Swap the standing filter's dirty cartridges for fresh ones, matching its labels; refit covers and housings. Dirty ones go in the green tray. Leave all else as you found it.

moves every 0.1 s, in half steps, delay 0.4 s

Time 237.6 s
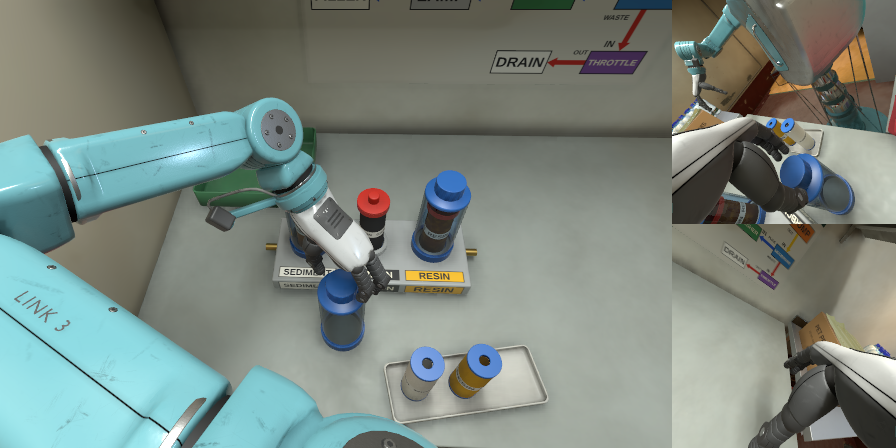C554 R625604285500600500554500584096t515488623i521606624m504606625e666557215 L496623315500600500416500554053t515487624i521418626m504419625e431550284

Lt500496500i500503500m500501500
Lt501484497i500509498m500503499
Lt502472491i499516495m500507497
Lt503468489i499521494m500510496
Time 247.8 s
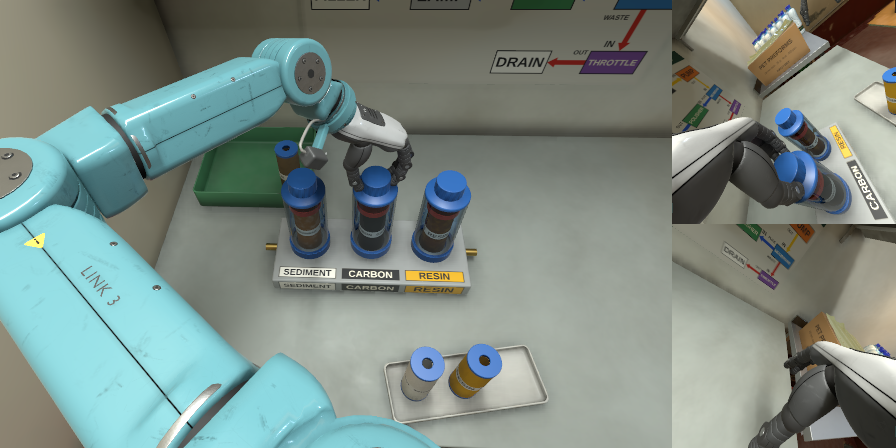C554 R625604285500600500554500584096t515488623i521606624m504606625e666557215 L509614352500600500402499481037t515479624i521427625m504427625e439558295

L502500500500604500500e586506553
L502502500500602502500t500489498i500507499m501503500
L502500500502588502500t500495500i500503500m500501500
L500500498500570502500t499500500i500499500m500499500
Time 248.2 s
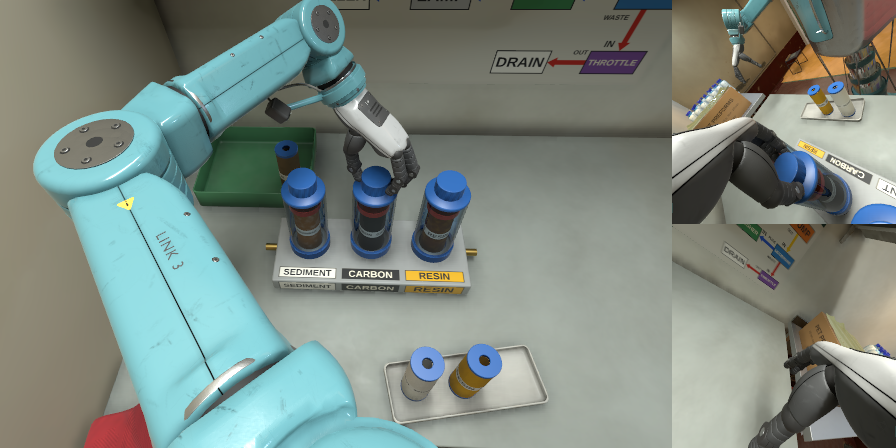C554 R625604285500600500554500584096t515488623i521606624m504606625e666557215 L509614352500600500415500553037t515479624i521428625m504427625e452563307

L500500498500542502500t499501500i500499500m500498500
Lt499501500i500498500m500497500
Lt499501500i500497500m500497500
L500502500502500500500t499504500i500495500m500495500
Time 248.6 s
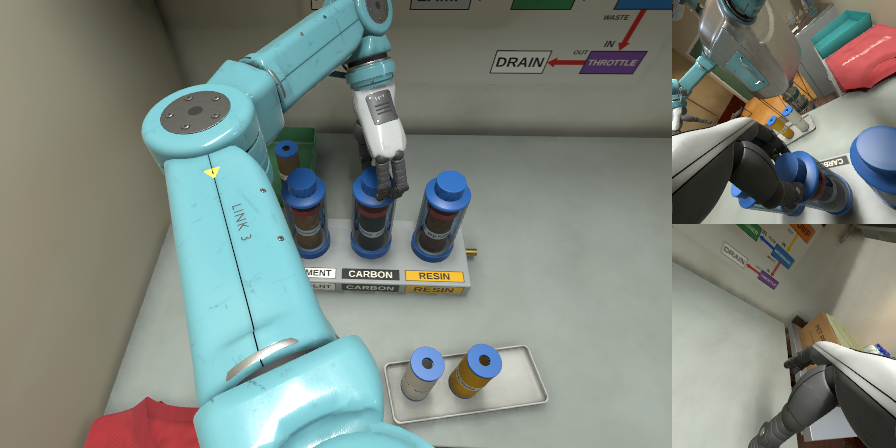C554 R625604285500600500554500584096t515488623i521606624m504606625e666557215 L509614352501600500467500594038t516481625i522427625m504427625e468564317

Lt499504499i500495500
hold
L500502500500496500500t500501500
L500500500500478500500
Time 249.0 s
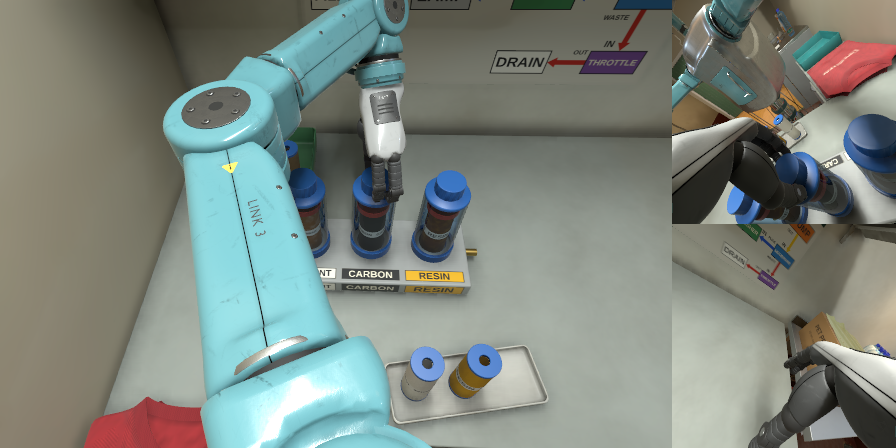C554 R625604285500600500554500584096t515488623i521606624m504606625e666557215 L510614352500600499479501598044t516483625i522425625m504424625e472564318

L500500500500452500500
L498502500500426500500
L498500500500408500500
L498500500500400500500e415486453
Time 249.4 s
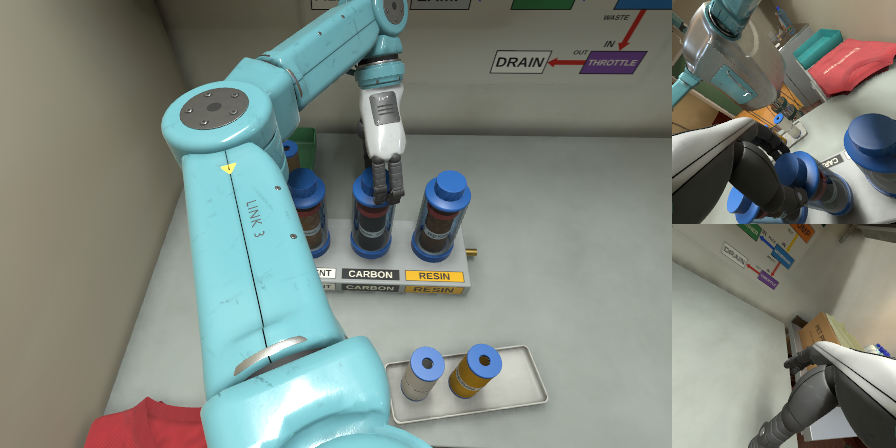C554 R625604285500600500554500584096t515488623i521606624m504606625e666557215 L510614352501600500476500597051t515487624i522421625m504421625e472564318

L500500500500396500500
L500498500500396498500
L500498500500398498500
L500500500500400498500
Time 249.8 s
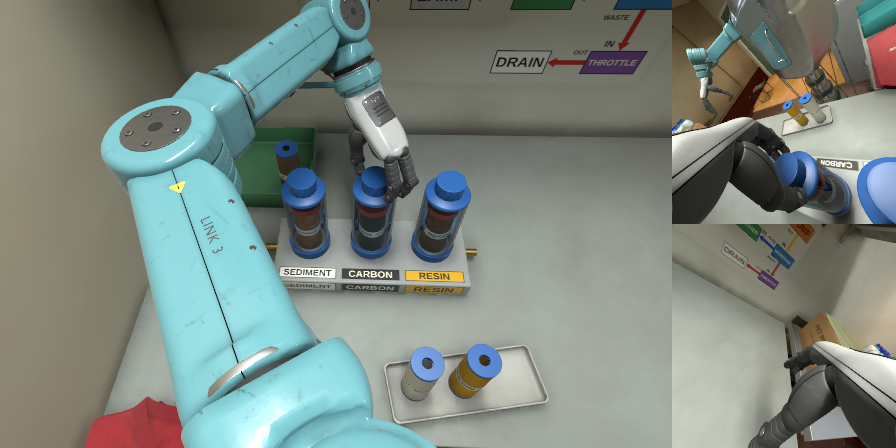C554 R625604285500600500554500584096t515488623i521606624m504606625e666557215 L509614352500600500428500569051t515486624i522421625m504421625e461564313

L500500500502400498500
L500500500502406498500
L500498498500414498500
L502500498498418498500
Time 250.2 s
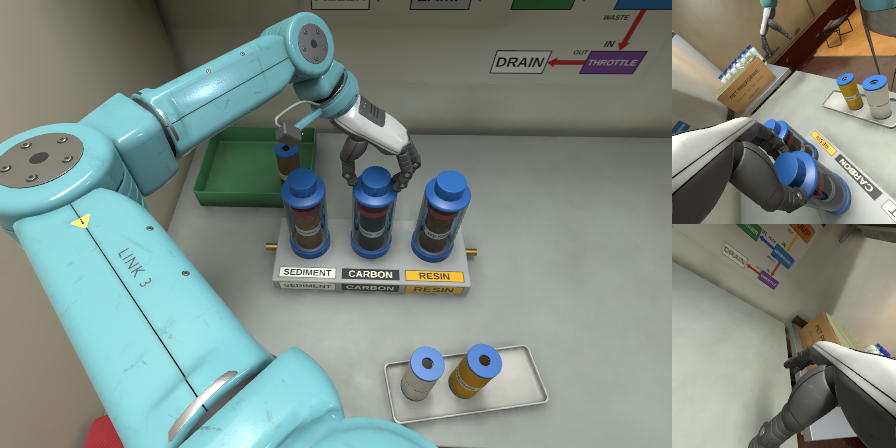C554 R625604285500600500554500584096t515488623i521606624m504606625e666557215 L509614352499600500400499501051t515486624i522421625m504421625e445561301

L502500500500418498500
L500500502500418500500
L500498502500410500500
L502500502500402500500
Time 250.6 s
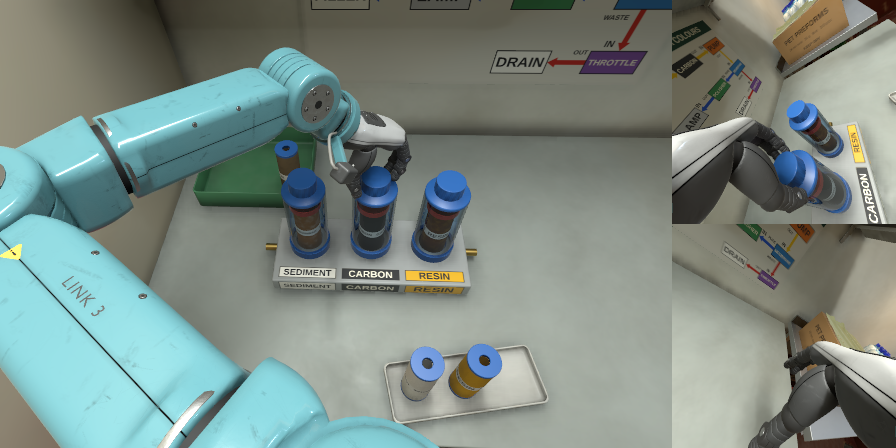C554 R625604285500600500554500584096t515488623i521606624m504606625e666557215 L509614352499600500417499445051t515486624i522421625m504421625e436557292

L502500502502396500500
L500500502502396500500e563524562
L500500502500396500500
L500498502500398500500t500498500i499502500m500502500
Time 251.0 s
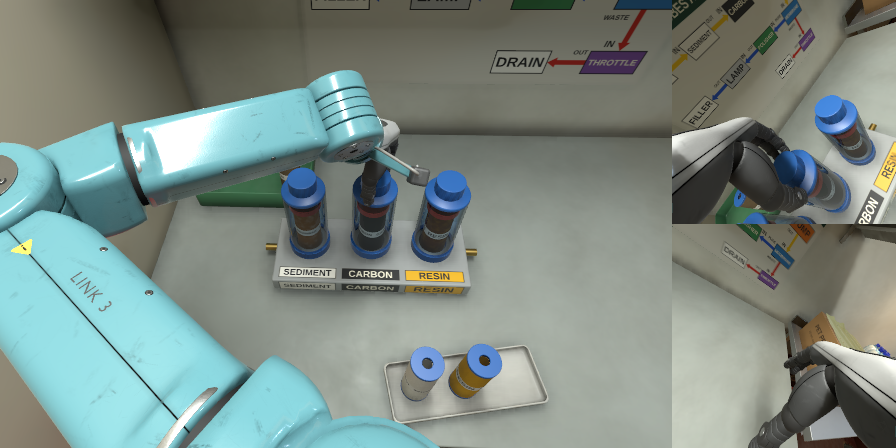C554 R625604285500600500554500584096t515488623i521606624m504606625e666557215 L509614352499600499473499404051t515486624i522421625m504421625e437558293

L500500500500410502500t500495500i499505500m500505500
L500502498498428502500t500495500e560512536
L500502498498454502500t500495500i500505500m500505500
Lt500496500i500501500
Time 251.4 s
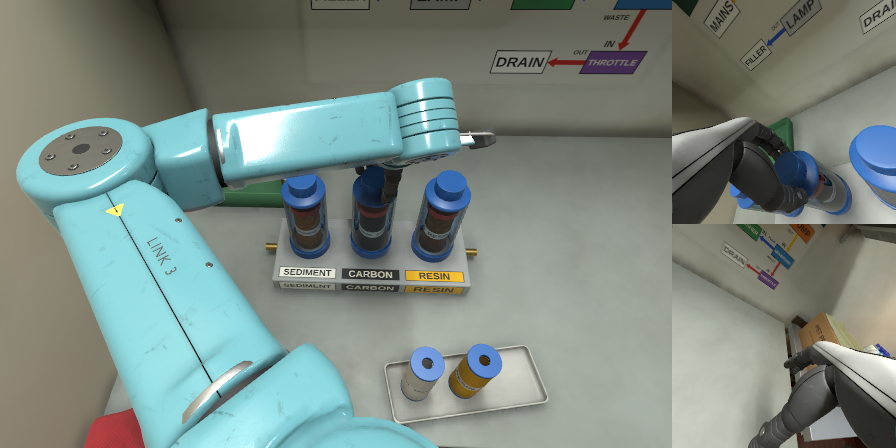C554 R625604285500600500554500584096t515488623i521606624m504606625e666557215 L510614352501600500538500407051t515486624i522421625m504421625e449563305

L500500500500516500500t500494499i500504499
L500500500500548500500t501484496i500512497m500504498
L500500500500574500500t502474492i500518495m501508497
L500500500500592500500t501477494i499516497m501507498
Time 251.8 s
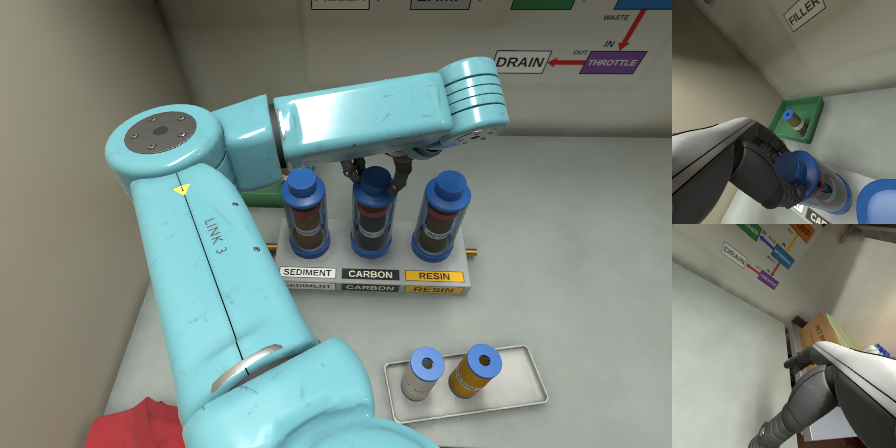C554 R625604285500600500554500584096t515488623i521606624m504606625e666557215 L510614352500600500579500439041t515482625i521425625m504426625e461566313

L500500500500600500500t501481496i499514498
L500500500500604500500t500484497i499512498m500506499
L500500498500604498500
L500500498500602498500t500485497i499511498m500505499
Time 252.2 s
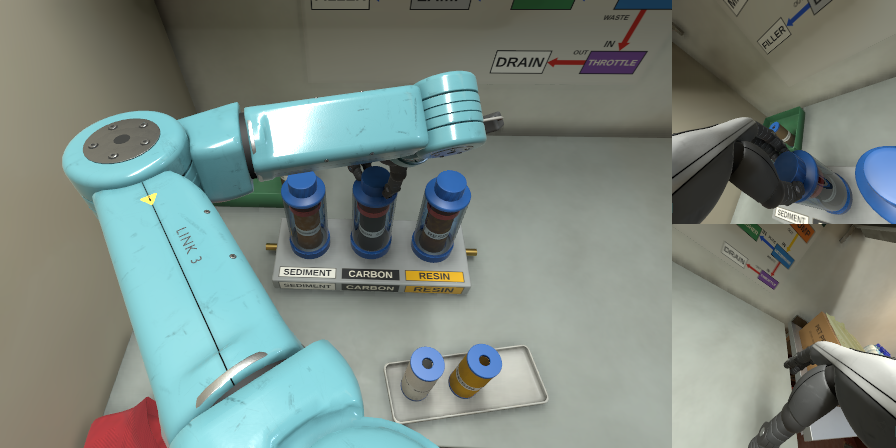C554 R625604285500600500554500584096t515488623i521606624m504606625e666557215 L510614352500600500551500414036t516478624i522427625m504428624e455564309

L500500498498596500500t500488497i500509498m501504499
L500500498498588500500t501491498i500508499m501503499
L500500500500582498500t501493499i500507499
L500500500500582498500t501492499
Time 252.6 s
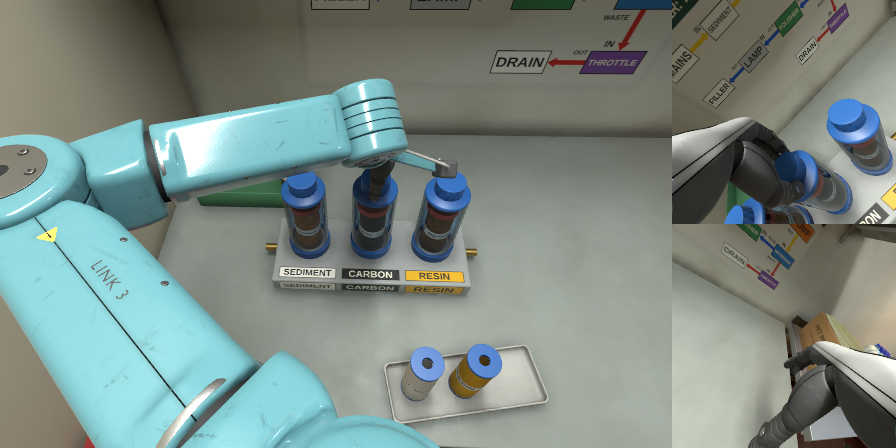C554 R625604285500600500554500584096t515488623i521606624m504606625e666557215 L510614352499600500478500402036t515478624i521427625m504428625e440559297

L500500500500582500500
L500502500500588500500t500491498
L500502498500594500500
L500500498500600500500
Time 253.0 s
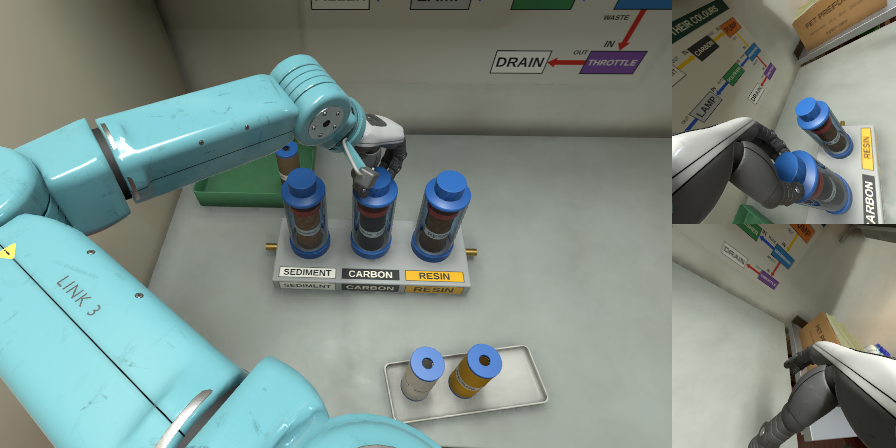C554 R625604285500600500554500584096t515488623i521606624m504606625e666557215 L509614352500600500424500435037t515479624i522426625m504427625e436556291

L500500498500602500500t500489498i499508498m500504499e563516562
L500500500500604500500t501488498i499509498
L500500500502604502500t502487497i499509498m500505499
L500500498502604502500t501486497i500510498
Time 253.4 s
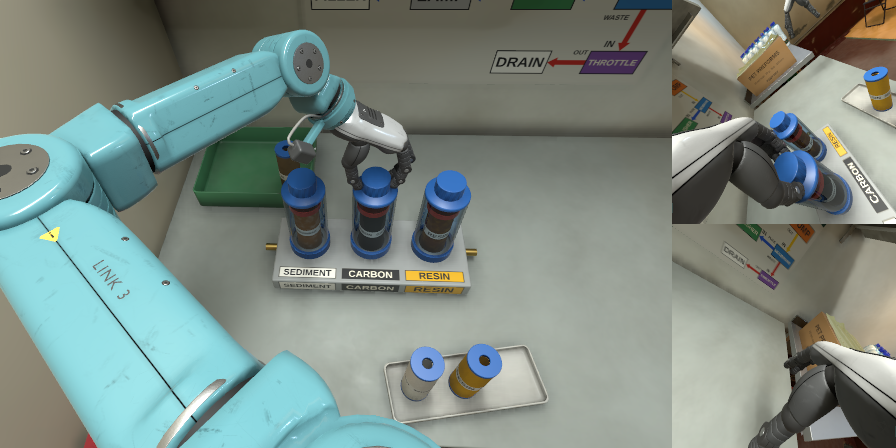C554 R625604285500600500554500584096t515488623i521606624m504606625e666557215 L509614352500600500400500495037t515479624i522426625m504427625e440559297

L500500498502602502500t501487498i500509499m501504499
L500500498500592502500t500494499i500504499m500501499
L500500500500574502500t500499500i500499500m500499500
L500500500502548502500t500501500i500498500m500498500
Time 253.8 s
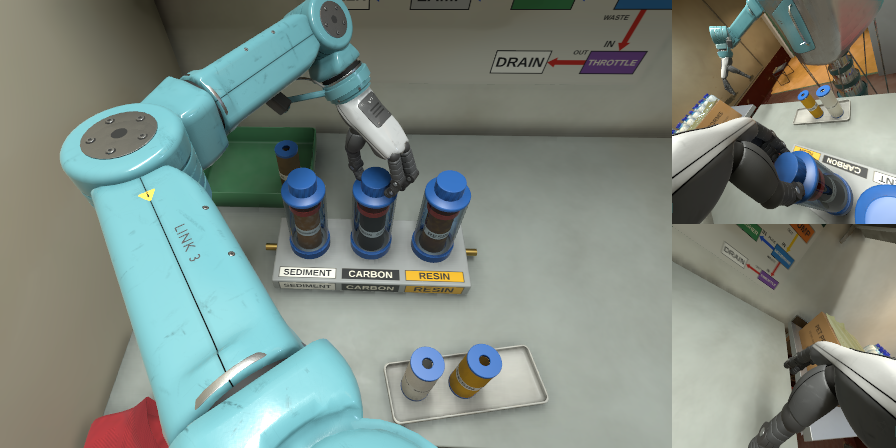C554 R625604285500600500554500584096t515488623i521606624m504606625e666557215 L509615352501600500424501565037t516479624i521427625m504428625e455563310

L500500500502522502500i500498500m500498500
L500500500502488502500t499502500i500497500m500497500
L500502500502456502500t499503500i500496500m500496500e467494488
L498502500500428500500t499504500i500496500m500495500
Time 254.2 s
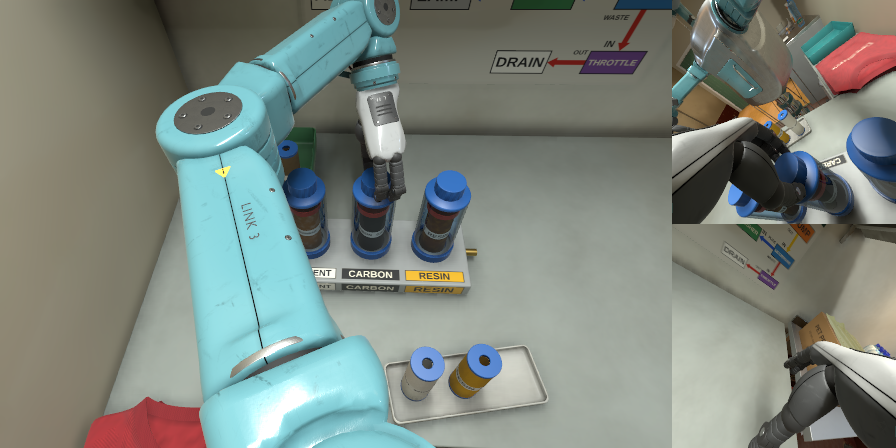C554 R625604285500600500554500584096t515488623i521606624m504606625e666557215 L510615352501600499475501597039t516481624i521426625m504428625e471565317

L498500500500408500500m500496500
L498500500500400500500
L498500500500398498500
L498498500500396498500
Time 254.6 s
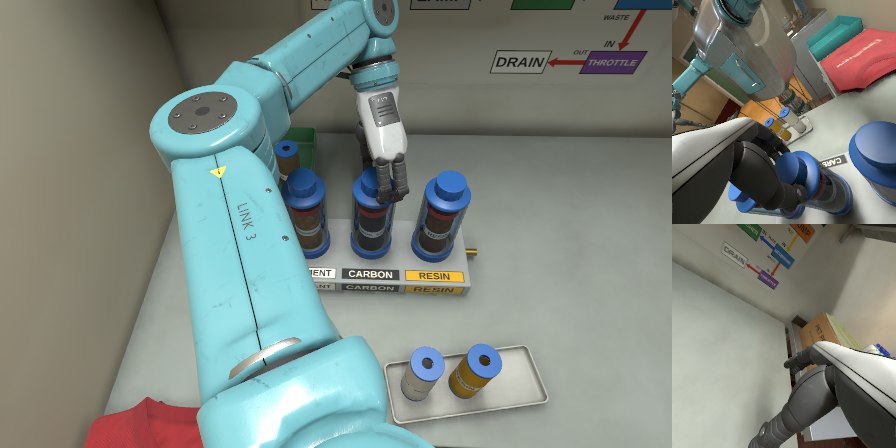C554 R625605285500600500554500584096t515488623i521606624m504606625e666557215 L510615352500600500466500594044t516483624i522423625m504425625e470564317

L500498500500396498500
L500500500500398498500
L500500500500400498500
L500500500502406500500
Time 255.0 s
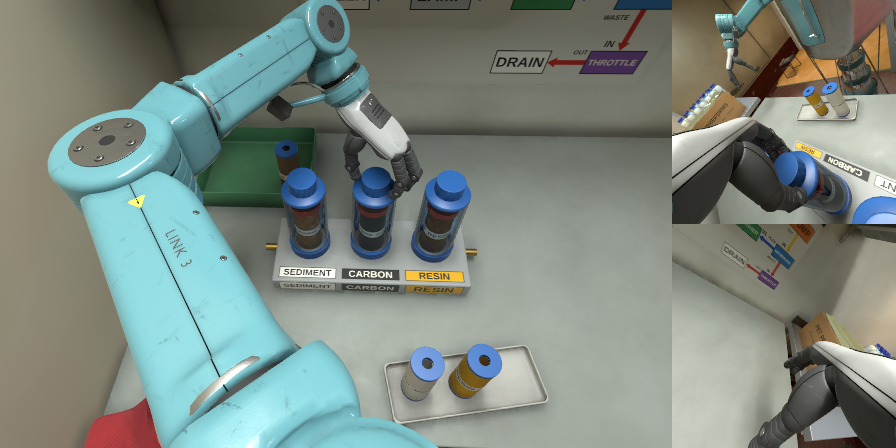C554 R625604285500600500554500584096t515488623i521606624m504606625e666557215 L509615352499600500409499541050t515486624i522421625m504421625e453563308

L500498498502414498500
L502498498500416498500
L500500500498418498500
L500500500500418500500
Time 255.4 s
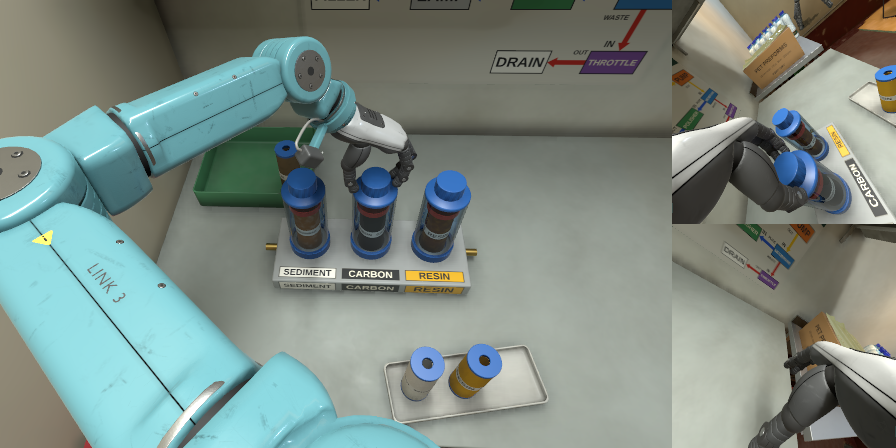C554 R625604285500600500554500584096t515488623i521606624m504606625e666557215 L509615352499600500403499477050t515486624i522421625m504421625e440559296

L500500502500412500500
L502498502502402500500
L502498502502398500500e546520554
L502500502502396500500
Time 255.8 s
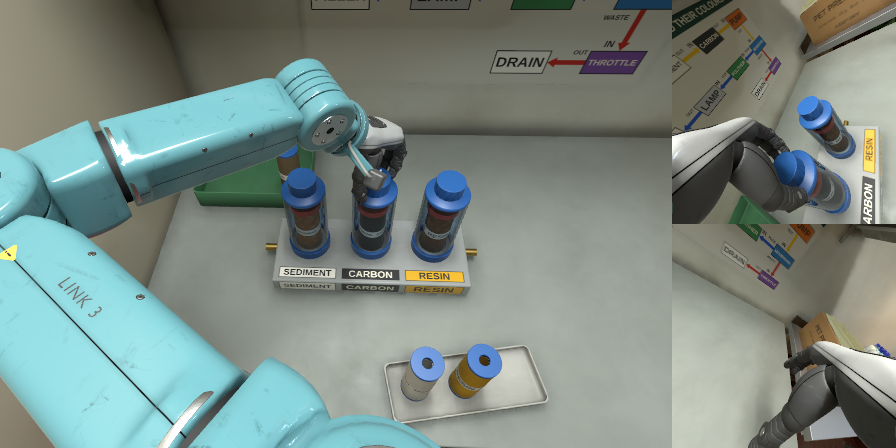C554 R625604285500600500554500584096t515488623i521606624m504606625e666557215 L509615352499600499434499425050t515486624i522421625m504421625e436557291

L500498504500396500500
L500502500500396500500t500498500
L500500500500408500500t500494500i500505500m501504500
L500500500500424502500
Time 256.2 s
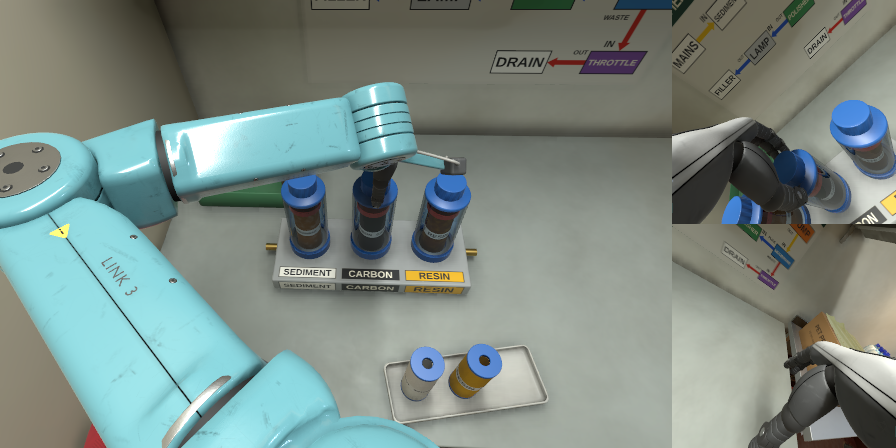C554 R625604285500600500554500584096t515488623i521606624m504606625e666557215 L510615352500600500506500400050t515486624i522421625m504421625e441560298

L500502500498450502500t500495500i500505500m500504500
L500502498498478502500t500496500i500504500m500504500
Lt500492499i499505500m500502500
L500500500500500500500t502477494i499515497m500506499
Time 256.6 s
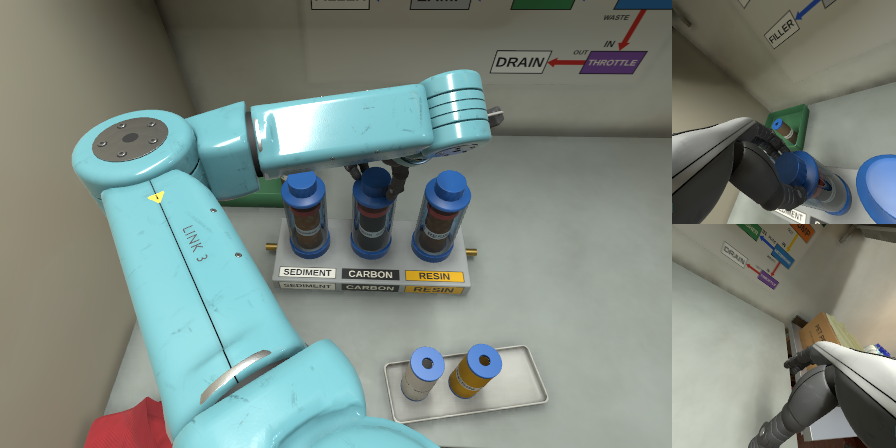C554 R625604285500600500554500584096t515488623i521606624m504606625e666557215 L510614352501600501569500428045t515483624i521423625m504423625e456565310

L500500500t503466488i499523493m500509497
L500500500500516500500t502473492i499520495m500507498
L498500500500540500500t502476493i499518495m500508498
L498500500500566500500t502480495i499516497m500506499
L498500500500588500500t501484496i499512497m500504499
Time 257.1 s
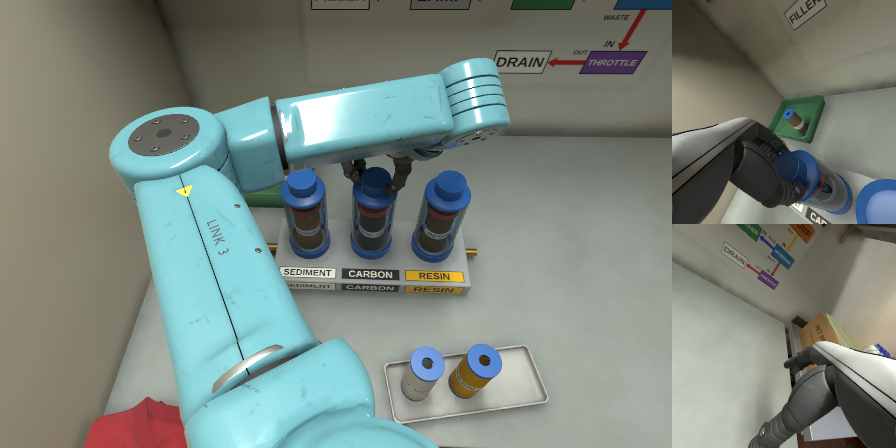C554 R625604285500600500554500584096t515488623i521606624m504606625e666557215 L510614352500600500580500440038t515479624i521426626m504426625e462567313

L500500500500600500500t501488498i500509499m501502500
L500502500500604500500t500492499i500508499m501501500
L500502500500604500500t500493499i500506499
L500502498498604498500t500494499m500501500
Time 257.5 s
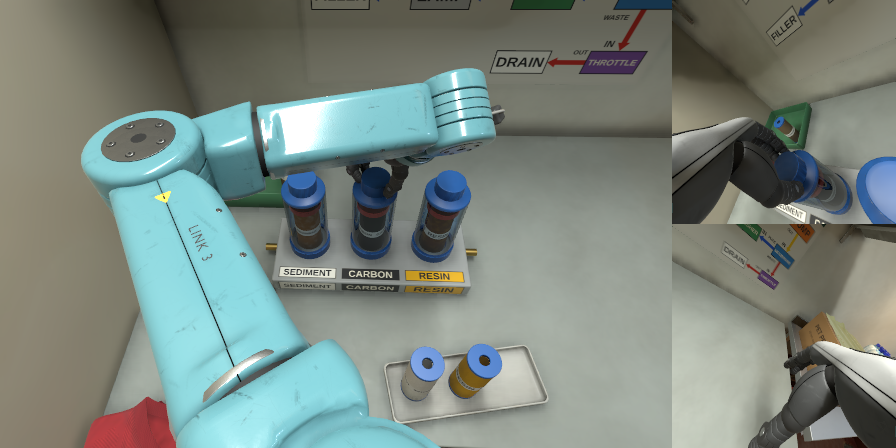C554 R625604285500600500554500584096t515488623i521606624m504606625e666557215 L510615352500600500561500421035t515478624i521426625m504428625e456565310

L500502498498598498500t500495499i500505499
L500502498500590498500t500494499i500506499
L500502500500586498500t501492499i500508499
L500500500500582500500t501490498i499510498m500503499
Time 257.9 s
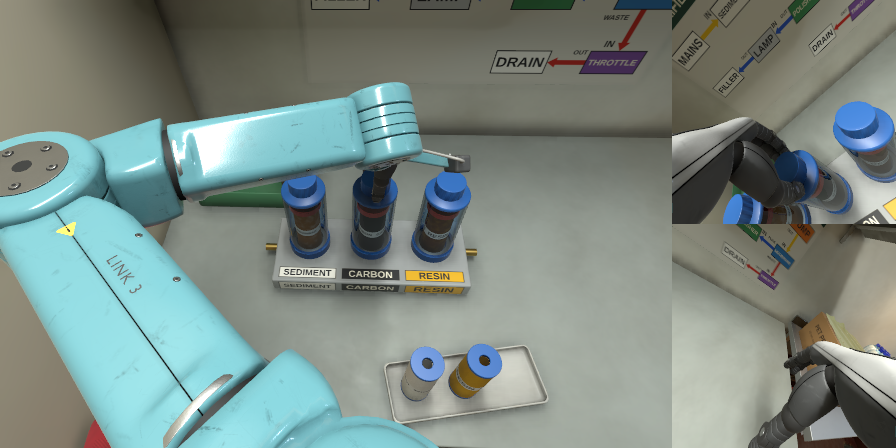C554 R625604285500600500554500584096t515488623i521606624m504606625e666557215 L509615352499600500492500400037t515479624i521426626m504427625e441560297

L500500500500582500500t501489498
L500502500500586500500
L500502500500594500500t501490498
L502502500500600500500e546516552
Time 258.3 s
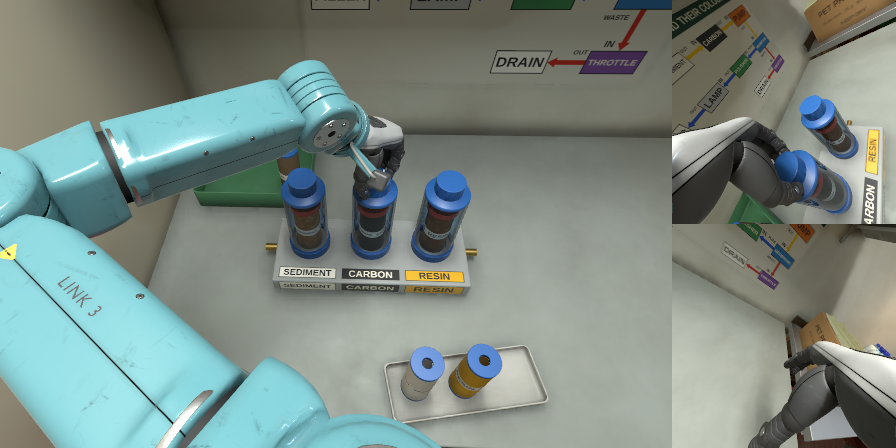C554 R625604285500600500554500584096t515488623i521606624m504606625e666557215 L509615352499600500431500428037t515479624i521426625m504427625e436557291

L502502498500602500500
L500500498500604500500t501488498
L500502498500604500500t501487498i500510499
L500502498500604502500
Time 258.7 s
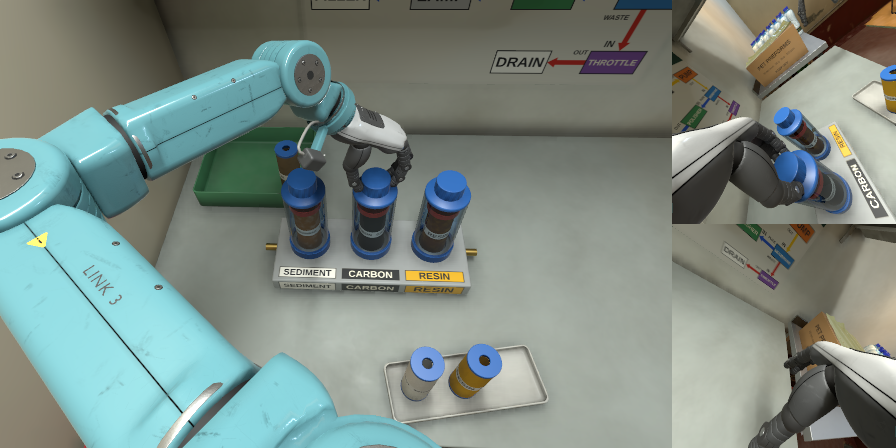C554 R625604285500600500554500584096t515488623i521606624m504606625e666557215 L509615352500600500404500474037t515478624i521426625m504427625e440559297

L500500498502602502500
L500502498502594502500t501493499i500505499m500501500
L500502500500578502500t500499500i500499500m500499500
L500500500500554502500t500501500i500498500
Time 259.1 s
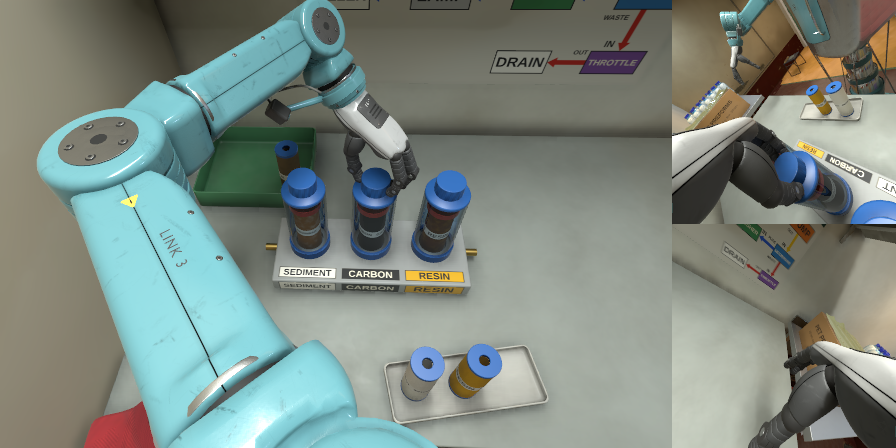C554 R625604285500600500554500584096t515488623i521606624m504606625e666557215 L509615352501600500416501555037t515479624i521427625m504428625e454563309

L500500500502528502500i500498500m500498500
L500502500502496502500t499501500i500497500m500497500
L500502500502462502500t499502500i500497500m500496500
L500502500500432500500t500505499i500496499m500495500e450492482
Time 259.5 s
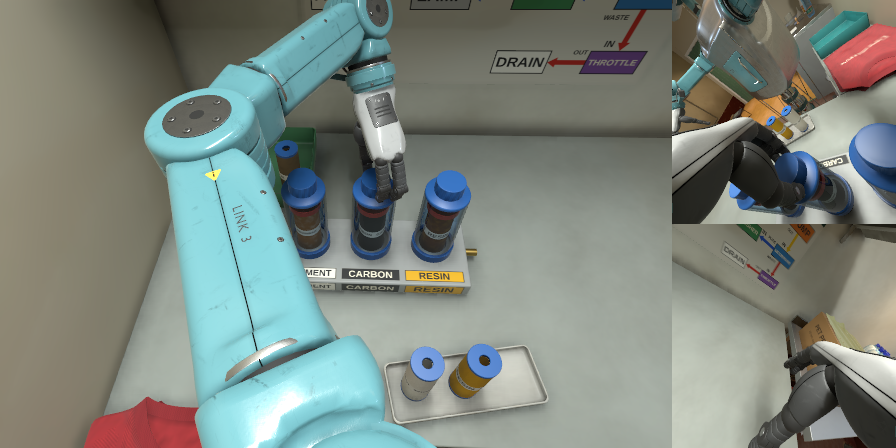C554 R625604285500600500554500584096t515488623i521606624m504606625e666557215 L510615352501600500463501593038t515480625i521427626m504428625e470565317

L498500500500412500500i500497500
L498498500500402500500t501502500m500497500
L498500500500398500500
L500500500500396498500
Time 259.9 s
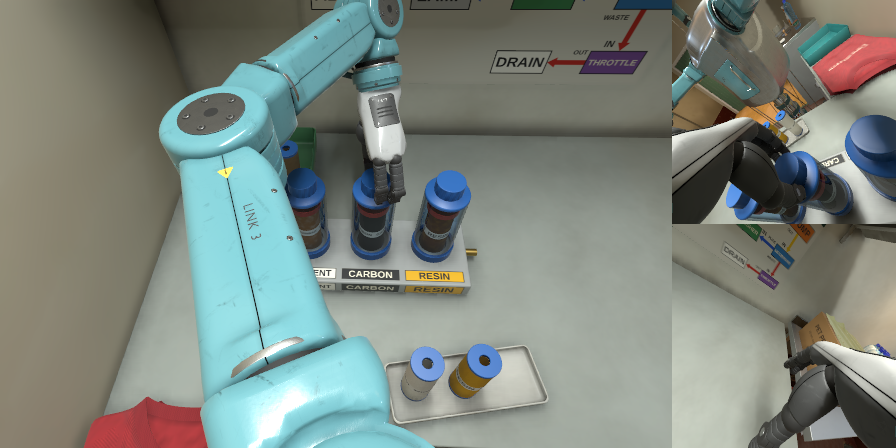C554 R625604285500600500554500584096t515488623i521606624m504606625e666557215 L510615352500600500473500596043t515482625i521424626m504425625e470565317

L500498500500396498500
L500498500500396498500
L500500500502398498500
L500500500502404498500
